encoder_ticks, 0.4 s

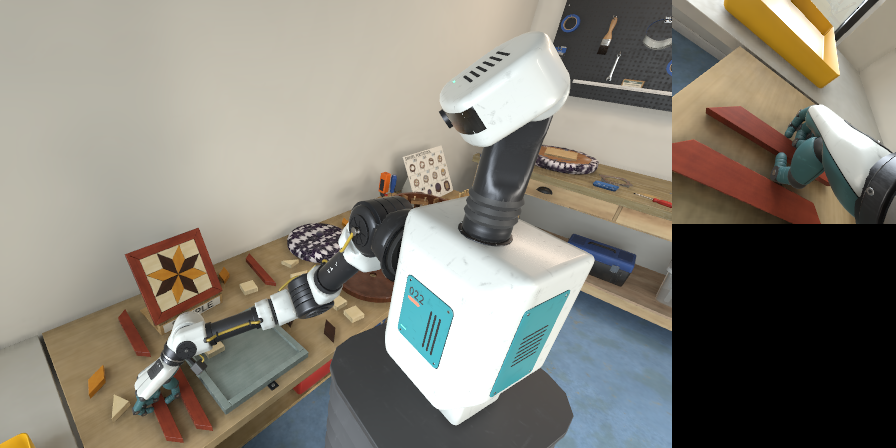R joints 3 33 74 50 -45 -28, 429 -447 8, 0 0 -100, 98 19 0, 15, tips 17 25 106, 17 67 107, 6 44 74, -10 40 66, -21 39 59. Torso joints 448. Base. Camera 381 241 884, -47 -74 -48, -86 50 7
2080,2418,2887,2614,1541,1731,15,17,25,106,17,67,107,6,44,74,-10,40,66,-21,39,59,448,0,0,2048

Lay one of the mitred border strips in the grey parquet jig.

2068,2429,2916,2609,1531,1756,0,17,31,104,18,61,105,6,44,68,-10,40,61,-20,39,54,448,0,0,2048
